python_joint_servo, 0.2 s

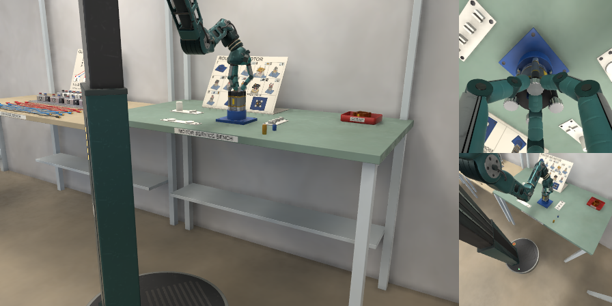R joints -47 30 79 -40 -100 -106, 452 296 1001, 0 1 -100, -80 60 0, 16, tips 0 -17 150, 14 8 151, -14 8 151. Torso joints 826. Base. Camera -228 -1204 1166, 38 89 -26, 92 -39 0
arm.servo_j([-0.817, 0.523, 1.371, -0.701, -1.745, -1.856])
arm.gripper.move(0.016)
arm.move_thumb(0.000, -0.017, 0.150)
arm.move_index(0.014, 0.008, 0.151)
arm.move_middle(-0.014, 0.008, 0.151)
torso.move(0.826)
base.move(0.000, 0.000, 0.000)

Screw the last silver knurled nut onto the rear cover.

arm.servo_j([-0.821, 0.599, 1.238, -0.735, -1.903, -1.596])
arm.gripper.move(0.002)
arm.move_thumb(0.000, -0.015, 0.149)
arm.move_index(0.011, 0.006, 0.148)
arm.move_middle(-0.010, 0.006, 0.149)
